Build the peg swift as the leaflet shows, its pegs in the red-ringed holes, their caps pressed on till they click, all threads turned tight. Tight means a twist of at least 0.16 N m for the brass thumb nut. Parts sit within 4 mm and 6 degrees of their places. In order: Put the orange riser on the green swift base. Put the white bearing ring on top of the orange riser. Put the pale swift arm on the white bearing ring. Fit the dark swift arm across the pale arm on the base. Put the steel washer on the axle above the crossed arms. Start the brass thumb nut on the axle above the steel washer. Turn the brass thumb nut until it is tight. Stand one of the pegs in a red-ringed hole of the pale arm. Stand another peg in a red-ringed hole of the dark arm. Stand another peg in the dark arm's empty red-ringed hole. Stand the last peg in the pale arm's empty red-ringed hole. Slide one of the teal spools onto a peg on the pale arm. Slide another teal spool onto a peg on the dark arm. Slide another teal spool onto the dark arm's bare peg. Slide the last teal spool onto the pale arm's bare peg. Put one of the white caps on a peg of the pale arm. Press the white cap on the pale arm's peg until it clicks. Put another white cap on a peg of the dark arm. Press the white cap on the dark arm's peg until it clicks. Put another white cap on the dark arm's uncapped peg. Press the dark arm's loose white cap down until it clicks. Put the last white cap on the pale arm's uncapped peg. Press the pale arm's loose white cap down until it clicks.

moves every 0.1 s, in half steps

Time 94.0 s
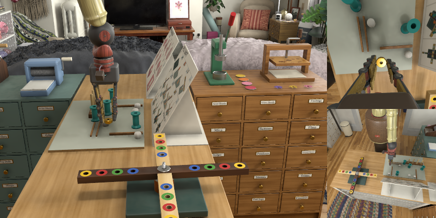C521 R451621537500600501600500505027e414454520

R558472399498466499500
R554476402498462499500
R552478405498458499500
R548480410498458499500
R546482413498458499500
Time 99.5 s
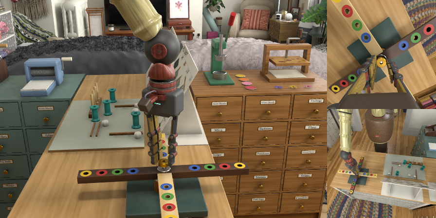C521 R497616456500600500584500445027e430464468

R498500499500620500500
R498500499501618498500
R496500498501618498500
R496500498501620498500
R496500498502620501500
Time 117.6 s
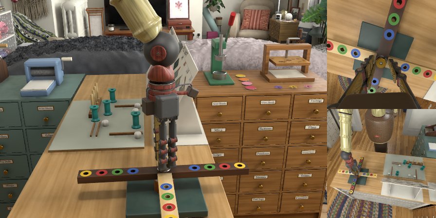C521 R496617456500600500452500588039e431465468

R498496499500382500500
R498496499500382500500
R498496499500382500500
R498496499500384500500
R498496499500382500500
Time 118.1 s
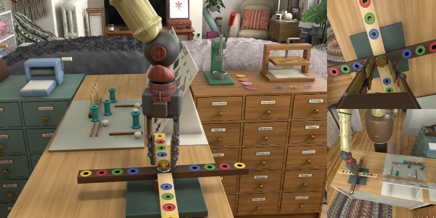C521 R497617456500600500401500515039e431465467

R498496499500382500500
R500496500500382500500
R500496500500384500500
R498498499500384500500
R497498501500382500500
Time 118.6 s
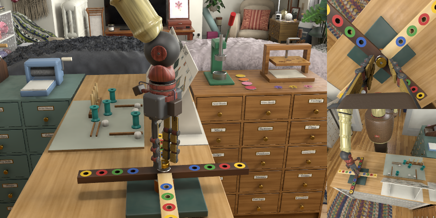C521 R497617456500600500444500417039e431465467

R497496501500382500500
R499496502498382499500
R500496500498382499500
R499498502500382500500
R499496502500384500500
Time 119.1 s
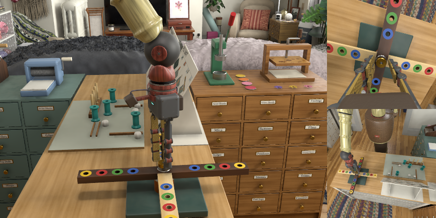C521 R497617456500600500543500410039e431465467

R497496501500384500500
R497496501500382500500
R497496501500382500500
R497496501498382499500
R497496501498382499500
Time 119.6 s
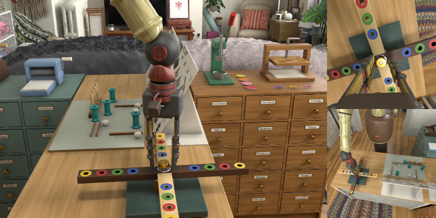C521 R497617456500600500598500480039e431465467

R496496503500382500500
R496496503500382500500
R497496501500384500500
R496498500500384500500
R496498500500390500500
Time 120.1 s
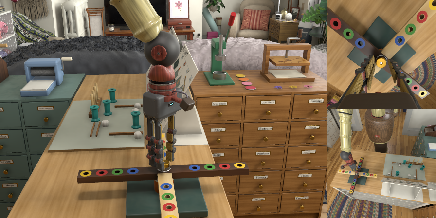C521 R497617456500600500568500573039e431465468

R497496501500428500500
R497496501500470500500
hold
R497498501500500500477
hold
hold
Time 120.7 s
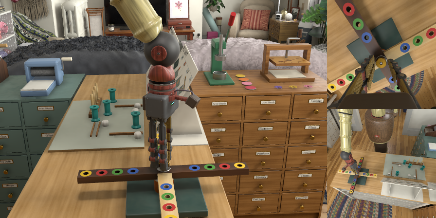C521 R497617456499600500541500591038e431465468

hold
hold
Re512502499
hold
hold
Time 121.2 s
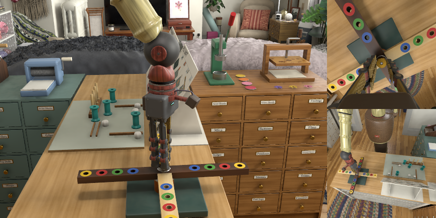C521 R497617456499600500541500591028e431465468

hold
hold
R499496502501546498500
R499496502501592498500
R501496503500616500500
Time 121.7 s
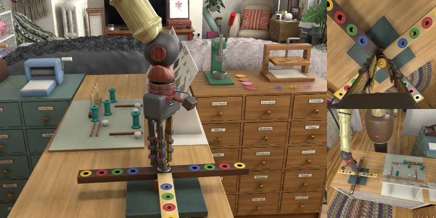C521 R497617456500600500566500575028e431464468

R501496503500616500500
R501496503501618498500
R502496501501618498500
R502496501501618498500
R502496501501618498500
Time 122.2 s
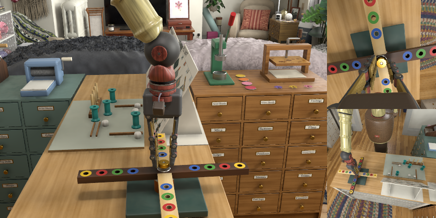C521 R497617456500600500598500482028e432465468

R501496498501618498500
R501496498501618498500
R501496498501618498500
R501496498501618498500
R499496497501618498500
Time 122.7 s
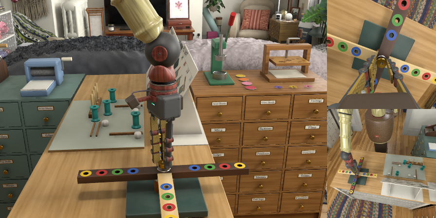C521 R497617456500600500536500407028e432465467

R499496497501618498500
R499496497500618500500
R498496499500618500500
R496496498501616498500
R496496498501616498500
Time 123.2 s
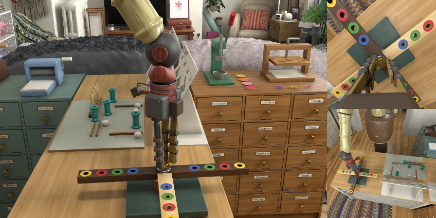C521 R497617456499600500447500415028e431465467

R496496498501618498500
R496496498500618500500
R496496500500618500500
R496496500500618500500
R496496500500618500500
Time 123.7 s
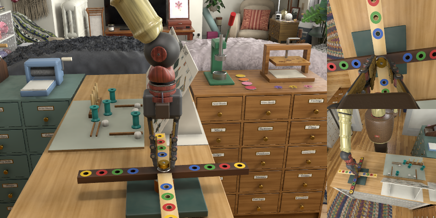C521 R497617456500600500401500512028e431465467

R496496503500618500500
R496496503501618498500
R496496503501618498500
R496496503500618500500
R498496504500610500511
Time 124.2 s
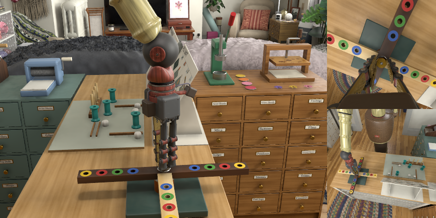C521 R496617456500600500459500591028e431465467

R499496502500572500500
hold
hold
R497496501500500500500
hold
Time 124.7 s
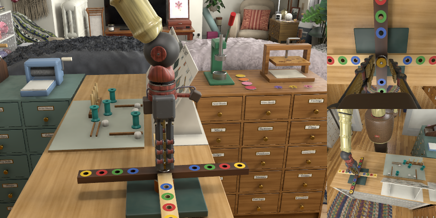C521 R497617456500600500490500599039e431465467

R496496500500492500500
R496498500500454500500
R498498499500412500500
R498496499500388500500
R498496499500384500500
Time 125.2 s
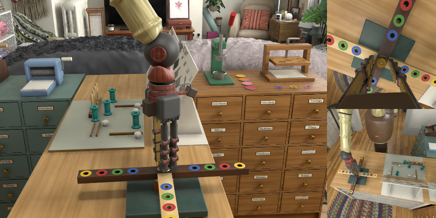C521 R497617456500600500443500582039e431465467

R498496499500382500500
R498496499500382500500
R498496499500382500500
R498496499500382500500
R500498500500382500500
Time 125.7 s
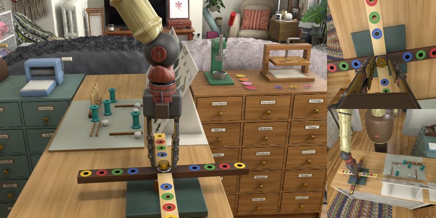C521 R497617456500600500400500494039e431465467

R500496500500384500500
R500496500500384500500
R500496500500382500500
R499496502500382500500
R499496502498382499500
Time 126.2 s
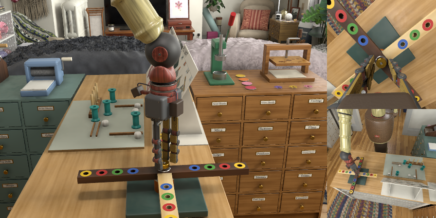C521 R497617456499600500454500411039e431465467

R499496502499382497500
R498498504500382500500
R497496501500384500500
R499496502500384500500
R497496501500382500500
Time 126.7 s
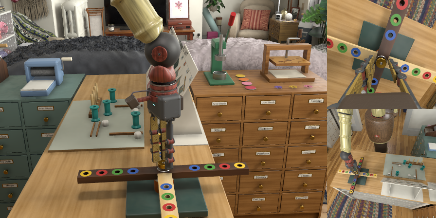C521 R497617456500600500552500414039e431465467

R496496503500382500500
R496496503498382499500
R496496503498382499500
R496498503500382500500
R497498501500384500500
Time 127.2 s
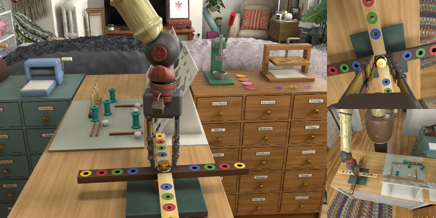C521 R497617456500600500600500490039e431465468

R496496498500384500500
R496496500500382500500
R496496500500382500500
R496496500500390500500
R498496499500428500500
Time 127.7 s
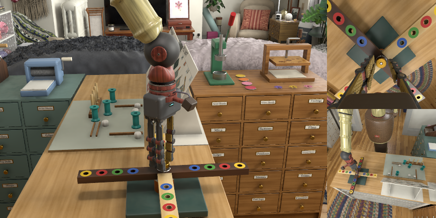C521 R497617456499600500560500580039e431465468

R497496501500470500500
hold
R497496501501500498477
hold
hold
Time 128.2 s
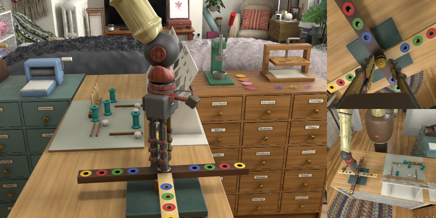C521 R497617456500600501541500591039e431465467

hold
hold
hold
hold
hold
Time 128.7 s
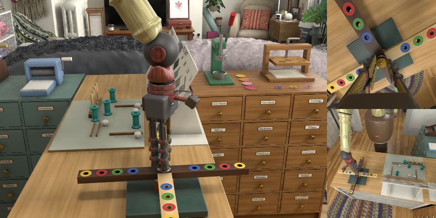C521 R496617456500600501541500591028e431465467

hold
hold
R499496502500546500500
R499498502500592500500
R501498503500616500500
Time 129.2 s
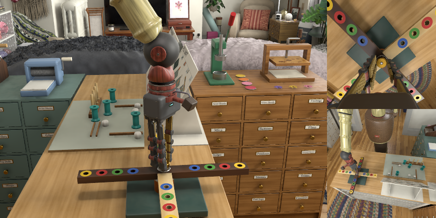C521 R497617456500600500566500575028e431465467

R501498503500616500500
R501498503500618500500
R502498501500618500500
R502498501501618498500
R502500501501618498500
